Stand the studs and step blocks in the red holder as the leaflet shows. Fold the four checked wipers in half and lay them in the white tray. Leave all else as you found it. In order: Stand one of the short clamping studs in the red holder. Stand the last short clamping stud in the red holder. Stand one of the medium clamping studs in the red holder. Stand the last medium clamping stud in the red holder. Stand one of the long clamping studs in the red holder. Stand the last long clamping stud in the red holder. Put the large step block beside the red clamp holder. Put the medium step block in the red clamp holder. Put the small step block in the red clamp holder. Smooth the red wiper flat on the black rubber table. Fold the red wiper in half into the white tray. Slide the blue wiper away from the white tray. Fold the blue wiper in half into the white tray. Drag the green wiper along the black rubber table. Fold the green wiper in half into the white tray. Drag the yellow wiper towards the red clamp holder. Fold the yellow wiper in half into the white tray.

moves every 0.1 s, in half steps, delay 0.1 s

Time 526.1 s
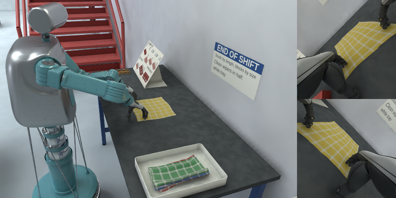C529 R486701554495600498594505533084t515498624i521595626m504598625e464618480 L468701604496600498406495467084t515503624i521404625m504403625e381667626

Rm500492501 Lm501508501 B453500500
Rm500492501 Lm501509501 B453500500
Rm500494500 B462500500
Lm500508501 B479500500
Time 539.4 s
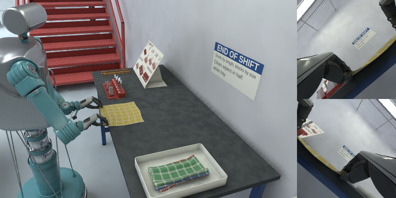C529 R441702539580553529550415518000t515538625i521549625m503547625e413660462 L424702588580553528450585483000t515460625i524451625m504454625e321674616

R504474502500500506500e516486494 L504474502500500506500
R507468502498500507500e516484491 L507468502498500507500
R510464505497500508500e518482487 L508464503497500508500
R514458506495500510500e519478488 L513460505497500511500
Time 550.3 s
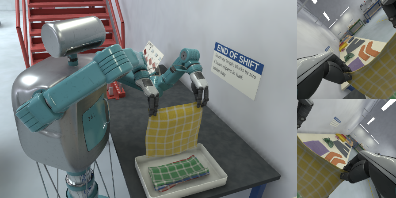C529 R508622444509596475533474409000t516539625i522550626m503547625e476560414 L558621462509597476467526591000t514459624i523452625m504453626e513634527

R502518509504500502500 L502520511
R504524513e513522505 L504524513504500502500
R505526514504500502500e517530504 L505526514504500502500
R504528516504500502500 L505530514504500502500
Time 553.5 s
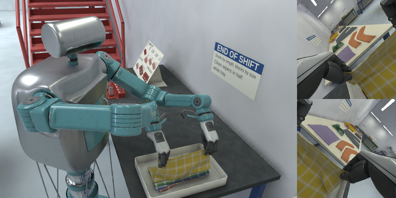C529 R519670424503600492534491406000t516539625i522550626m503547625e487593391 L569670443503600492466509594000t514459624i523452625m504453626e508641514

hold
hold
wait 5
R501498499 L502498496
R503496494 L503496492
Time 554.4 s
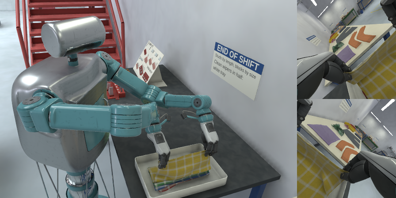C529 R519671424503600492534491406000t516539625i522550626m503547625e487594391 L569671442503600492466509594000t514459624i523452625m504453626e508641514

R505492487 L506492486
R507490480 L508490482
R508488476 L508488479
R508490476 L508490476
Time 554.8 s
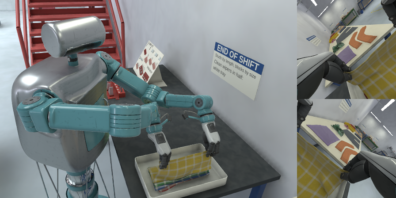C529 R520669422503600492534491406000t516539625i522550626m503547625e486593389 L570669440503600492466509594000t514459624i523452625m504453626e509639511

R509494478 L508492476
R509498478 L508498479
R508506479 L508506482
R505512485 L505512485
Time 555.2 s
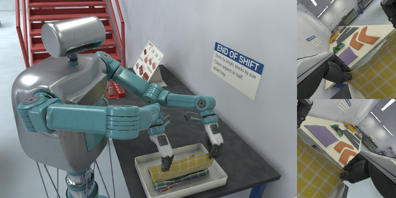C529 R522668417503600492534491406000t516539625i522550626m503547625e485591385 L572668435503600492466509594000t514459624i523452625m504453626e510635506

R503518489 L503516489
R503518494 L503518494
R500514497 L502516496
R500510500 L500510497
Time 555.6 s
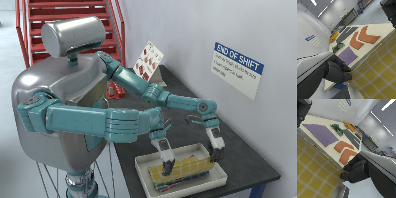C529 R523671414503600492534491406000t516539625i522550626m503547625e485594384 L573671433503600492466509594000t514459624i523452625m504453626e510634503

R500506500
L500502500
hold
hold
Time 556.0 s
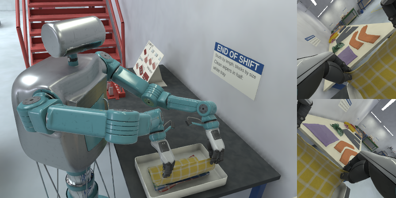C529 R523672414503600492534491406000t516539625i522550626m503547625e485594384 L573672432503600492466509594000t514459624i523452625m504453626e509634503

hold
R498498504 L498498504
R497496508 L497496508
R495494515 L495494515
R492492521 L493492522
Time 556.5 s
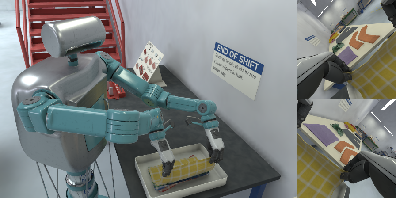C529 R522672416503600492534491406000t516539625i522550626m503547625e485594385 L572672433503600492466509594000t514459624i523452625m504453626e509634504

R490490528 L490492531
R489490535 L489490535499500501500
R486492538497500500500e508494533 L486492538
R486494538 L486494538497500500500
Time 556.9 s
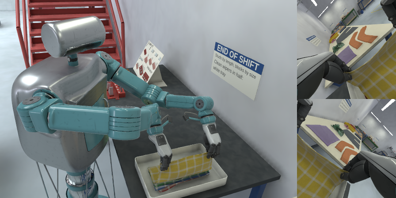C529 R520670422503600492534491406000t516539625i522550626m503547625e486594388 L570670440503600491466509594000t514459624i523452625m504453626e509639510

R487498539497500500500 L487498539
R487502539497502500500 L487502539497500500500
R486508538496500498500e507524531 L487508539496500498500
R486512538496500498500e507538531 L487514539496500498500
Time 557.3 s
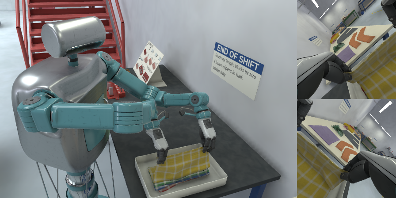C529 R517670430504599489534489406000t516539625i522550626m503547625e488594396 L567670448504599489466511593000t514459624i523452625m504453626e507644518

R487518536496500498500e506546530 L489518535496500498500
R490522534496500498500e503550527 L489522532496500498500
R490526531494500497500e500552527 L490526531494500500500
R490530528494500497500e499552528 L489528529493500498500
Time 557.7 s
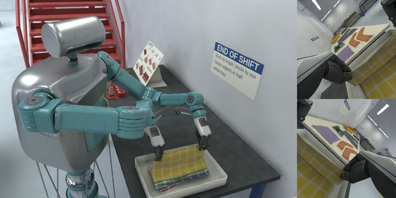C529 R515673437505599486534485407000t516539625i522550626m503547625e489603402 L565674455505599486466515593000t514459624i523452625m504453626e503649526

R492532527494500497500e497546530 L492532527
R492532524496500498500 L493532522496500498500
R492534518496500498500 L495534518496500498500
R495534515496500498500 L492536515496500498500
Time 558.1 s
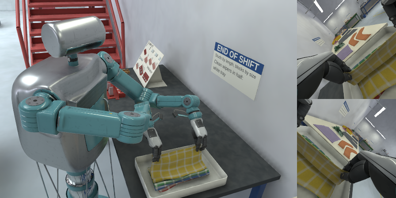C529 R513680442506598482533481408000t516539625i522550626m503547625e488612408 L563680460506598482466519592000t514459624i523452625m504453626e499654531

R495534513496500498500 L495534513496500498500
R497534508496500498500 L498532510496500498500
R498532507e492532515 L498532507496500498500
R498530504499500499500e493532510 L498530504
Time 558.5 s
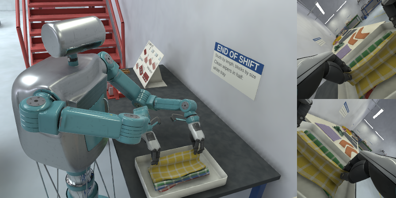C529 R512688445507597479533478408000t516539625i522550626m503547625e487619414 L562688463508597479467523591000t514459624i523452625m504453626e494658534

R498526504499500499500e493526507 L497526503
R499522501e494520505 L499522501499500499500
R499514501499498499500e495514507 L500516503
R499510501e497510506 L500510500
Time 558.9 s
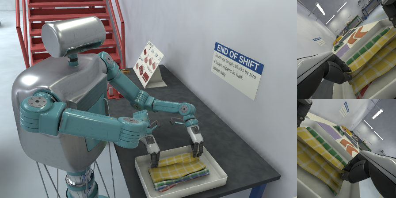C529 R512692445508597478533477408000t516539625i522550626m503547625e486623415 L562693463509597478467524591000t514459624i523452625m504453626e493659534

R500504500500500500500 L500504500
hold
R500500500
hold
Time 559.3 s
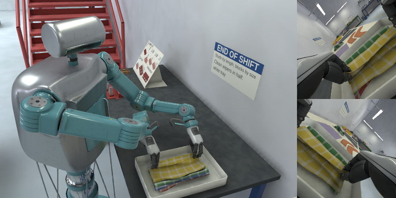C529 R512693445508597478533476409000t516539625i522550626m503547625e485624415 L562693463509597478467524591000t514459624i523452625m504453626e492659534

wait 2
R500494500 L501494499
R501488499 L501488499
R502480496e506480495 L500478497
R502472496501500501500e509470492 L502472496501500501500
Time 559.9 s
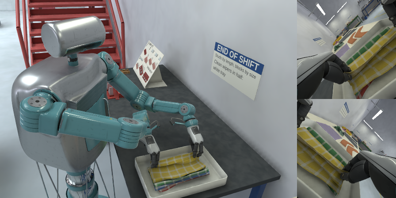C529 R512692445508597478533476409000t516539625i522550626m503547625e485624415 L562692463509597478467524591000t514459624i523452625m504453626e493659534

R502462493e510462488 L503462494
R502456493501500501500e511460485 L502458493501502501500
R503454492503500500500e509458486 L502454493503502500500
R503454494504500502500e508456485 L502454493504500502500
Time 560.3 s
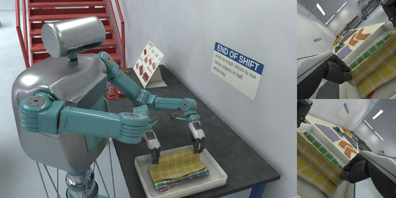C529 R512684444508597479533478408000t516539625i522550626m503547625e487617413 L562684462508597479467522592000t514459624i523452625m504453626e495657534

R503450494e506456489 L503450494
R502450496501502501500e505456490 L502450496501500501500
R502448496501502501500e503454492 L502446496501500501500
R500446497503500503500e502452490 L500446497504500502500
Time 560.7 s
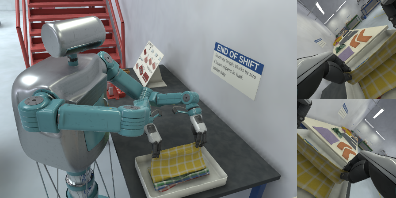C529 R513673443507598481533480408000t516539625i522550626m503547625e489607410 L563673461507598481467520592000t514459624i523452625m504453626e499653533

R500444497e500452489 L500446497
R499446499503500500500e499454493 L500446497
R500448500e497456494 L499448499501500501500
R500452500501500501500e496458496 L499450501
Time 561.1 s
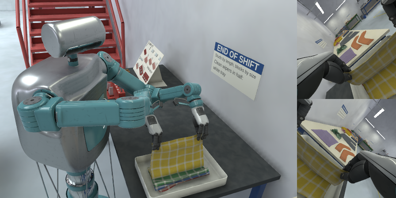C529 R512662442506598483533482407000t516539625i522550626m503547625e489597408 L563662460506598483466518592000t514459624i523452625m504453626e503649532

R499456501e496462501 L499456501
R498460504e494462500 L500460503
R498462504e494466503 L498462504
R498464504e494470503 L498462504
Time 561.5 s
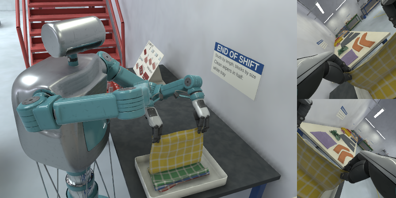C529 R512653443506598484534483407000t516539625i522550626m503547625e488589408 L562653461506598483466518592000t514459624i523452625m504453626e506645532

R498464504e494470503 L497464503
R498464504e491468502 L497464503
R498466504e491468502 L498466504
R498468504e492472500 L498468504
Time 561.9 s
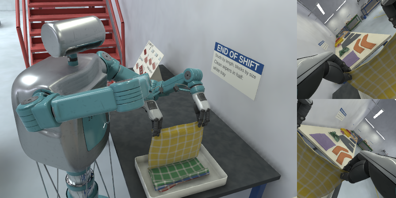C529 R512645444506598484534483407000t516539625i522550626m503547625e486582408 L562645461506598483466518592000t514459624i523452625m504453626e508641531

R498468504e493476504 L498468504
R497472503e491474502 L497472503
R499474501 L501474501
R500478500 L500480500
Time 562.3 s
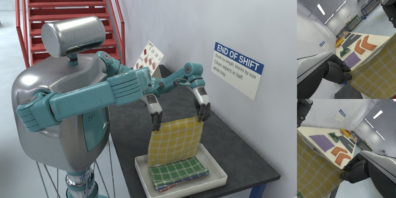C529 R511639444506598483534483407000t516539625i522550626m503547625e485577409 L561639462506598483466518592000t514459624i523452625m504453626e510638531

R500486500 L500486500
R500490500 L500490500
hold
L500498500
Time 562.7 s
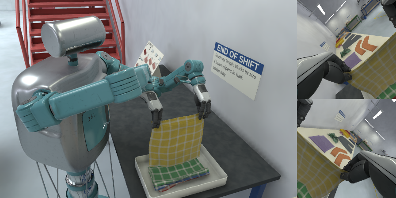C529 R511636444506598483534483407000t516539625i522550626m503547625e484575409 L561636462506598483466518592000t514459624i523452625m504453626e511636531

hold
hold
hold
hold
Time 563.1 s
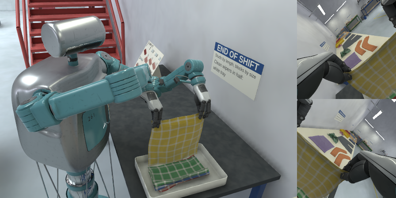C529 R511636444506598483534483407000t516539625i522550626m503547625e484574409 L561636462506598483466518592000t514459624i523452625m504453626e511636531

hold
L499500501
hold
hold
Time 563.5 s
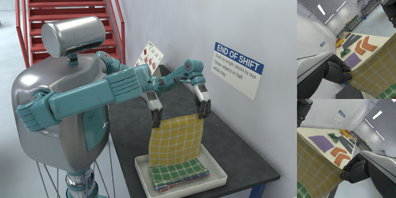C529 R511636444506598483534483407000t516539625i522550626m503547625e484574409 L561636462506598483466518592000t514459624i523452625m504453626e511636531

hold
hold
hold
hold
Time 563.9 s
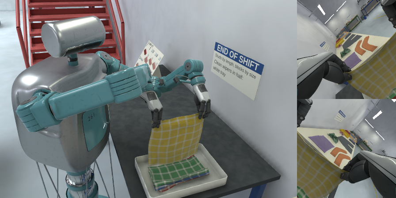C529 R511636444506598483534483407000t516539625i522550626m503547625e484574409 L561636462506598483466518592000t514459624i523452625m504453626e511636531

hold
hold
hold
hold
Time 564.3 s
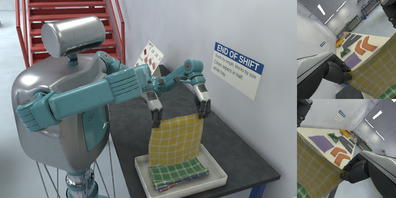C529 R511636444506598483534482407000t516539625i522550626m503547625e484574409 L561636462506598483466518592000t514459624i523452625m504453626e511636531

hold
hold
hold
hold
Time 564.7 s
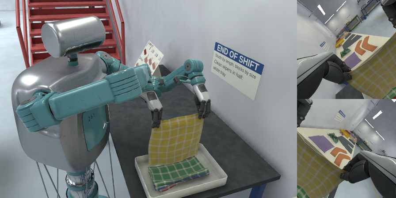C529 R511636444506598483534482407000t516539625i522550626m503547625e484574409 L561636462506598483466518592000t514459624i523452625m504453626e511636531

hold
hold
hold
hold
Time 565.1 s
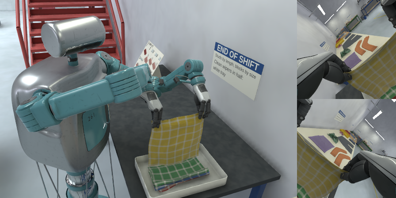C529 R511636444506598483534482407000t516539625i522550626m503547625e484574409 L561636462506598483466518592000t514459624i523452625m504453626e511636531

hold
hold
hold
hold
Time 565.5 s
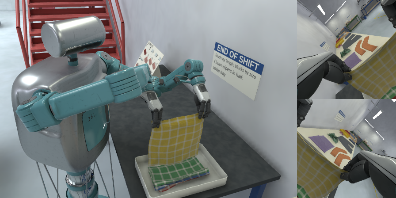C529 R511636444506598483534482407000t516539625i522550626m503547625e484574409 L561636462506598483466518592000t514459624i523452625m504453626e511636531

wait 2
R501502499 L500504500
R501506499 L501508499
R502512496503500500500 L503512494503500500500
R503516492 L503516492
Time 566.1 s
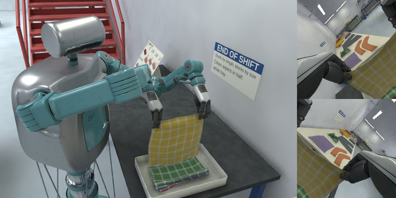C529 R511636444505598483534482407000t516539625i522550626m503547625e484575409 L561636462506598483466518592000t514459624i523452625m504453626e511637531

R505520485503500500500 L505518485504500502500
R507522480504500502500e507524472 L507522480504500502500
R508522476506500503500e507526469 L508520476506500500500
R511520474506500503500e503518465 L510522475506500500500
